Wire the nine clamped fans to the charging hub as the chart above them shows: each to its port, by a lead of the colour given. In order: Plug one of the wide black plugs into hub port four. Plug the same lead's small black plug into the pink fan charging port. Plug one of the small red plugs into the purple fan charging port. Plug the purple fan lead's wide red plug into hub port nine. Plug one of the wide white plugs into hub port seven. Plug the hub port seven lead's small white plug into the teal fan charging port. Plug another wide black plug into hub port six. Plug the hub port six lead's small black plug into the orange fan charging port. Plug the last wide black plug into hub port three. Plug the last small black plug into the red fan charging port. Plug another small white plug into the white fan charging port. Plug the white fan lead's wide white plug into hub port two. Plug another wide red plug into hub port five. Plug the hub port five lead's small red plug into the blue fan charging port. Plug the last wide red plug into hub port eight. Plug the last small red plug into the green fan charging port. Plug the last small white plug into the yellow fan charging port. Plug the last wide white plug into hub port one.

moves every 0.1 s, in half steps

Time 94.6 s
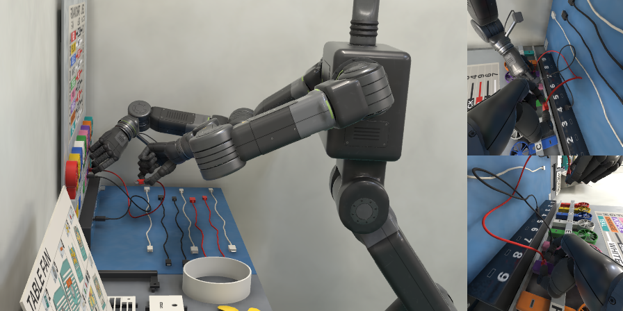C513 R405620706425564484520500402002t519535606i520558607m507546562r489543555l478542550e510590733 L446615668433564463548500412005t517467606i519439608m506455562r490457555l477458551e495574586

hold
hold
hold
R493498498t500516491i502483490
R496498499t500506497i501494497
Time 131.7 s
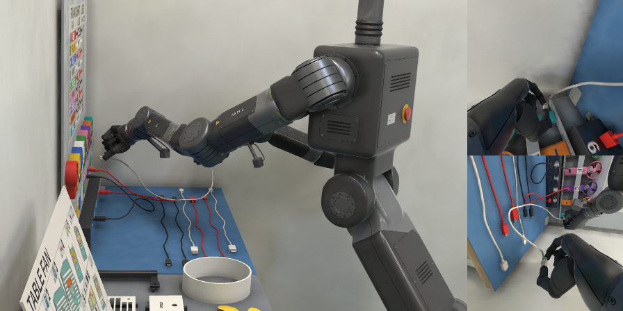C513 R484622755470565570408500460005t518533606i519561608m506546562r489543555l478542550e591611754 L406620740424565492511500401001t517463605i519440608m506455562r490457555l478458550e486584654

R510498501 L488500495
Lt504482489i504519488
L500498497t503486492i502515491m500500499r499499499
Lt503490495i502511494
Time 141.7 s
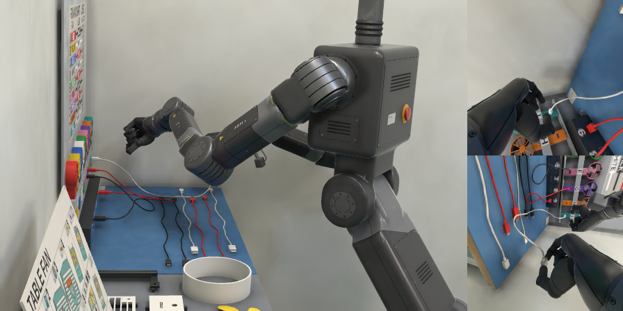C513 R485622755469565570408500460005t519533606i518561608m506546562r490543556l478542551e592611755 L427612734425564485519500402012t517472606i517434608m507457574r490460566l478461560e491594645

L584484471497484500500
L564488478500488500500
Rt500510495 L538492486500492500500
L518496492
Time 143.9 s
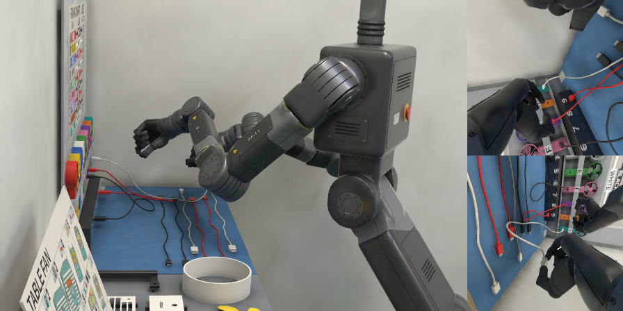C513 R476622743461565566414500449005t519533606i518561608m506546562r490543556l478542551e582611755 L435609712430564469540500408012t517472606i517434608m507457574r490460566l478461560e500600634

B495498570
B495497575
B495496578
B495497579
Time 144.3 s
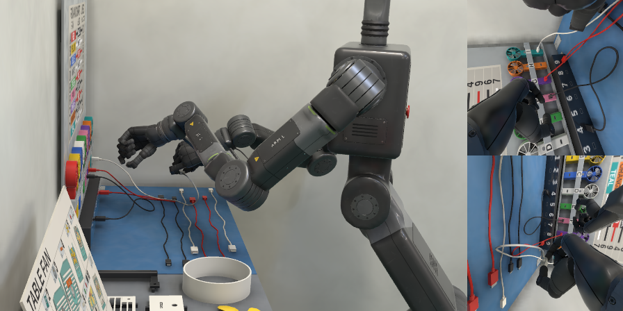C513 R464622719448565556427500432005t519533606i518561608m506546562r490543556l478542551e565611754 L431609680438564455559500419012t517472606i517434608m507457574r490460566l478461560e511600618

B494497578
B494497574
B495497568
Rt499510495 B496498562
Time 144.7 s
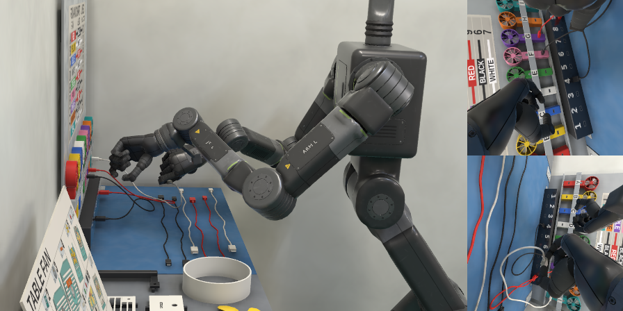C513 R458622693437564543444500417005t519533606i518561608m506546562r490543556l478542551e549611749 L434609647449564442575500434012t517472606i517434608m507457574r490460566l478461560e526600604

B497498552
B497498542
B498499529
B499500516
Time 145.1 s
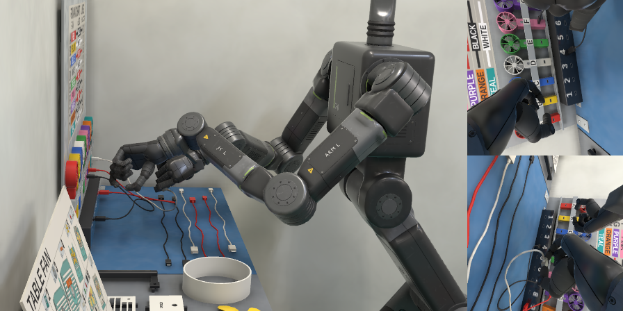C513 R457622677432565535455500411005t517533606i518561608m506546562r490543556l478542551e540611744 L439609629457564436583500444012t517472606i517434608m507457574r490460566l478461560e536600598

hold
hold
hold
Re509506491 B500500500
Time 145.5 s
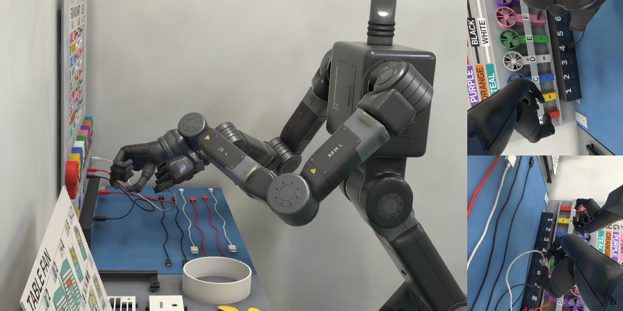C513 R457622676432565534456500410005t517533606i518561608m506546562r490543556l478542551e539611744 L439609628458564436583500445012t517472606i517434608m507457574r490460566l478461560e536600597

Re527520472
Re542530452
Re549532443
Re548530437
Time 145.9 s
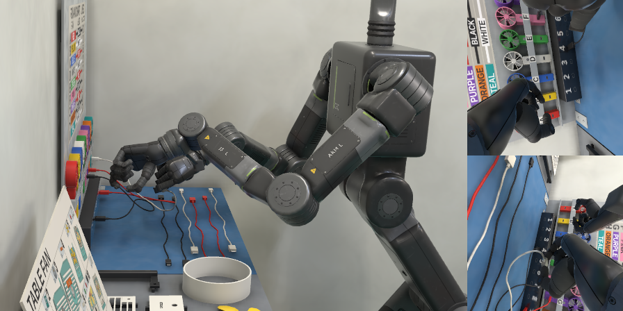C513 R457622676432565533456500410005t517533606i518561608m506546562r490543556l478542551e546616737 L439609627458564436583500445012t517472606i517434608m507457574r490460566l478461560e536600597

Re536520451
hold
hold
hold
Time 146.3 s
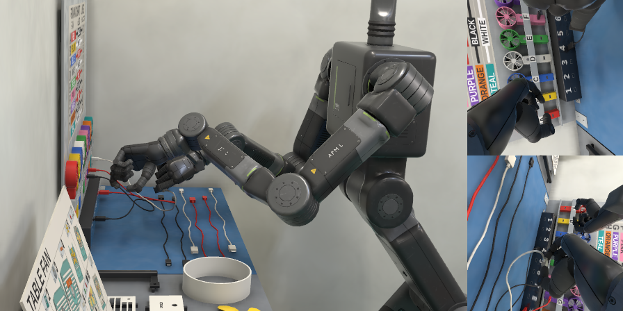C513 R457622676432565534456500410005t517533606i518561608m506546562r490543556l478542551e551619730 L439609627458564436583500445012t517472606i517434608m507457574r490460566l478461560e536600597

R486500520500486500500 L510498531500514500500
R469500538502472502500 L520498560502528500500
R456498554500462502500t501511494i502489494 L524498580502538500500
R457498556500462500500t502513493i503487493 L523498582500538500500
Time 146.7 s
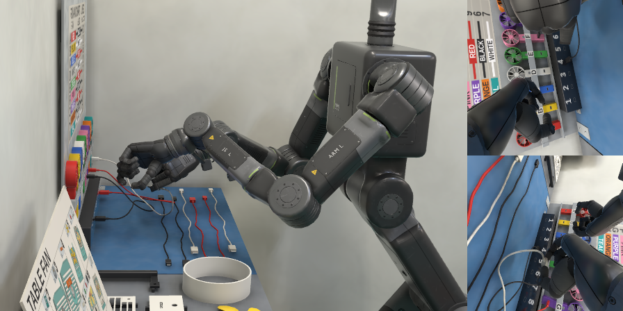C513 R452622681427564524470501405005t517533606i518561608m506546562r490543556l478542551e546615742 L442609637449565444574500433012t517472606i517434608m507457574r490460566l478461560e537601597

R459496556500462500500t502516491i503485491 L522498580500538500500
R462496549500464500500t502518490i503483490 L524498574500536500500
R474496534498476500500t503519489i502481488 L516498546502524500500
Rt503521487i502479486 L508498519
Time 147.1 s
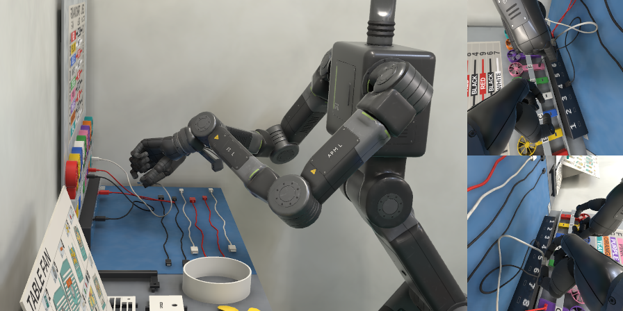C513 R444622690423564507491500400005t516534606i519561608m506546562r490543556l478542551e539604760 L445610652437564456557500418012t517472606i517434608m507457574r490460566l478461560e538601598

R500498500t504520488i504480487
Rt503516491i503484490m500500499r500500499l500500499
Rt502511493i502488493r500501498
Rt501509494i501490494r500500499
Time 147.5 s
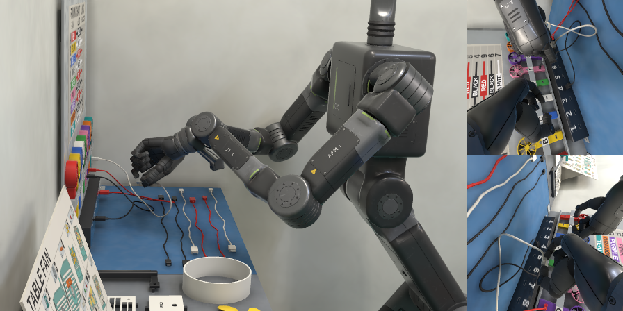C513 R444622690423564506492500400004t517534606i520561608m506546562r490543555l477542550e538603760 L445610652437565457556500417012t517472606i517434608m507457574r490460566l478461560e538601598

Rt501509495l501500500
Rm500500501 L502498498
L501498496
hold
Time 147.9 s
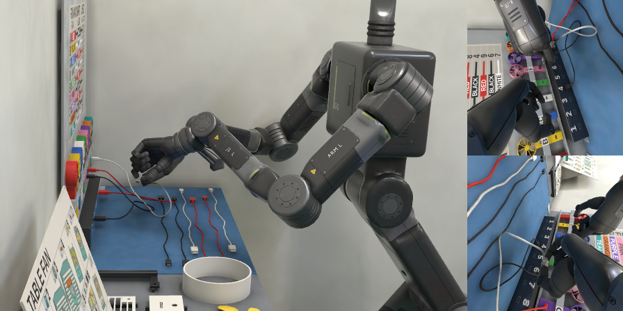C513 R444622690423564506492500400005t517533606i518561608m506546562r490543555l478542550e538603760 L445610652437565457557500418012t517472606i517434608m507457574r490460566l478461560e538601598

hold
hold
Re503506494
Re513522474
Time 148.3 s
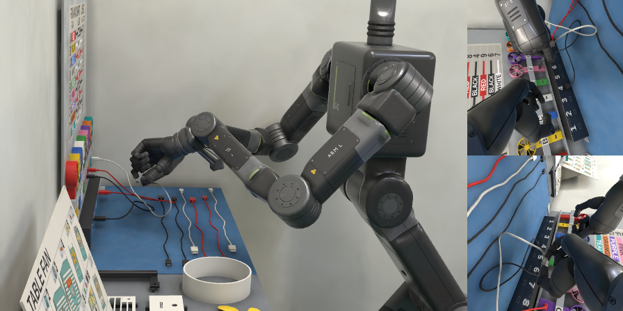C513 R444622690423564506492500400005t517533606i518561608m506546562r490543555l478542550e539604760 L445610652437565457557500418012t517472606i517434608m507457574r490460566l478461560e538601598

Re522538453
Re528544436
Re529544428
Re526540422
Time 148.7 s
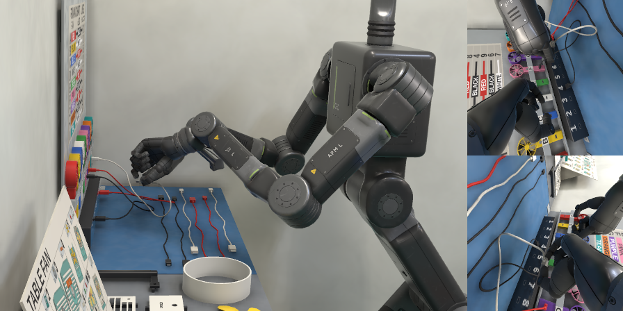C513 R444622690423564505492500400005t517533606i518561608m506546562r490543555l478542550e543611749 L445610652437565457557500418012t517472606i517434608m507457574r490460566l478461560e538601598

Re524534418
R502496498e521528413
Re517520425
R504498498502500500500
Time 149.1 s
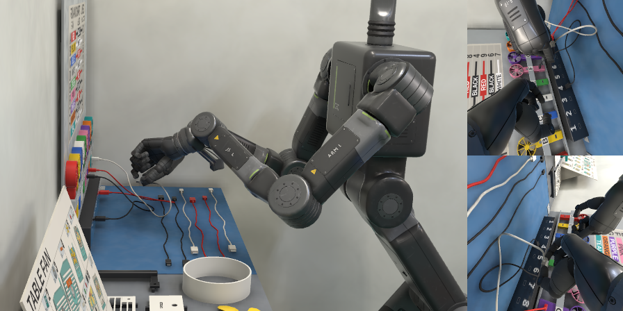C513 R444622690423564506493500400005t517533606i518561608m506546562r490543555l478542550e548617734 L445610651437565457557500418012t517472606i517434608m507457574r490460566l478461560e538601598

hold
hold
R499498504500498500500 L504496503500502502500
R484498520500486500500 L508496519500510502500
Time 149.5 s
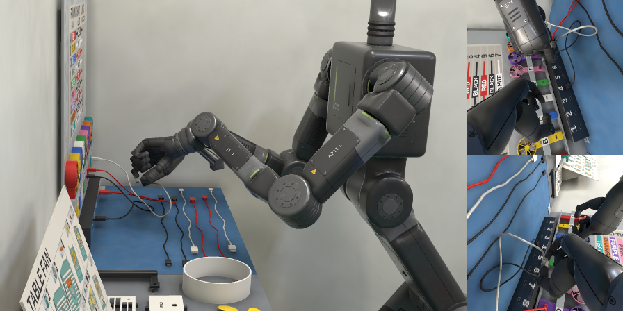C513 R444622690424564505494500400005t517533606i518561608m506546562r490543555l478542550e548617733 L445609652436565458556500417012t517472606i517434608m507457574r490460566l478461560e538601598

R469498538500472500500e458476548 L513498535500518500500
R458502548500466500500t502511494i502489494r500500501 L510498533500516500500
R457510544500468500500t502510495i502490495 L507498519500510500500
R455524530500476500500 L503498506
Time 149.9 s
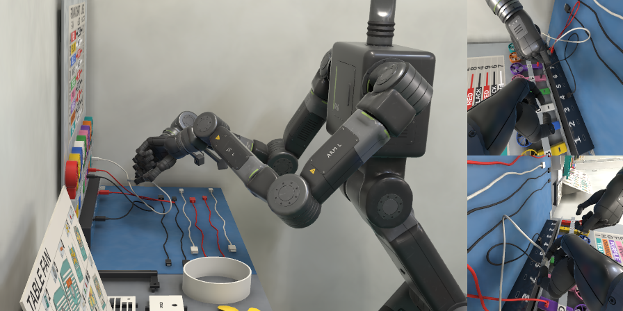C513 R436624698424564489515501401005t518533606i518561608m506546562r490543556l478542550e539612742 L446610658433565463548500412012t517472606i517434608m507457574r490460566l478461560e537601598

R456542516500484500500
R454558500t501510495
R455564494l500500501
R455556492t501512493i502488493
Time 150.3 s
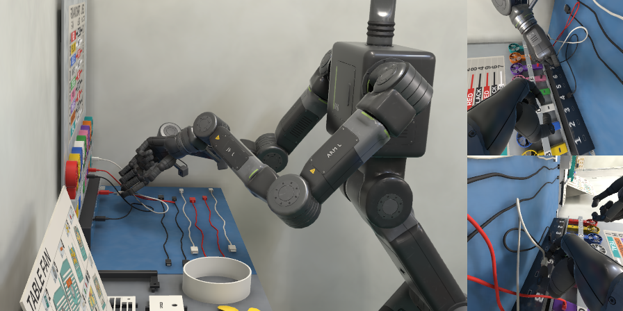C513 R426635699425564485520500402005t518533606i518561608m506546562r490543556l478542551e531608740 L446610658433565464548500412012t517472606i517434608m507457574r490460566l478461560e537601598

R459544493t501516492i503484491
R469522494t502518490i504482489
R481510494t502520489i504480488
R492500497t502516491i503484490r500500499l501500499
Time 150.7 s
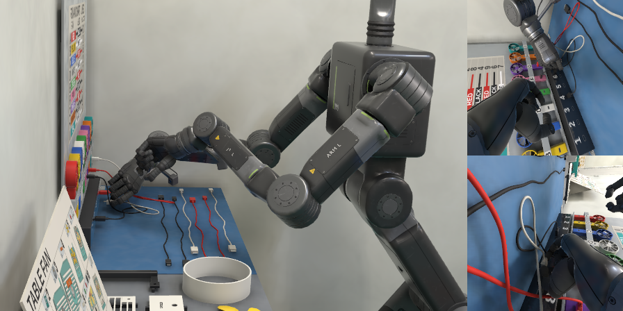C513 R420640698425564485519500402005t517533606i518561608m506546562r490543556l478542551e525605736 L446610658433565464548500412012t517472606i517434608m507457574r490460566l478461560e537601598

Rt501512494i502488493m500500499
Rt501512495i502488494
hold
Rm500500501
hold
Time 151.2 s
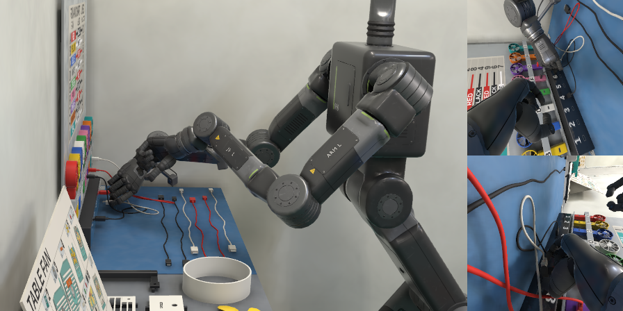C513 R420640698425564485519500402005t517533607i518561609m506546562r490543555l478542550e525604736 L446610658433565464548500412012t517472606i517434608m507457574r490460566l478461560e537601598

hold
R502496498
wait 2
R496496497
R489496495
R487496496
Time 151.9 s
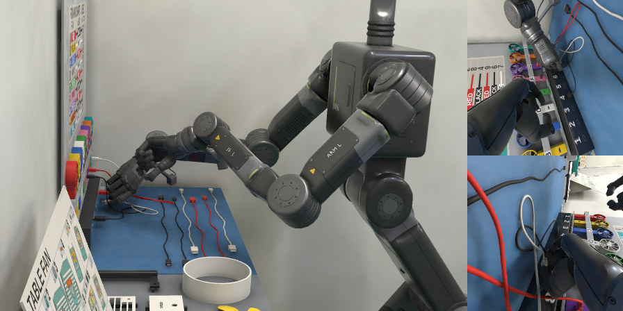C513 R419640697425564486519500402005t517533607i518561609m506546563r490543555l478542550e524604735 L446610658433565464548500412012t517472606i517434608m507457574r490460566l478461560e537601598

R490498497502498502500
R494496501
R496496501
R499496496
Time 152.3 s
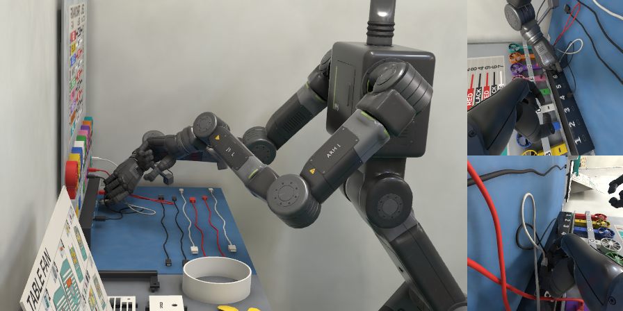C513 R417640698425564485520501402005t517533607i518561609m506546563r490543555l478542550e522602735 L446610658433565464548500412012t517472606i517434608m507457574r490460566l478461560e537601598

R499496492
R498496496t502514493i503486492l500500501
R496498501t502516491i504484490
R496498499t502519489i504482488
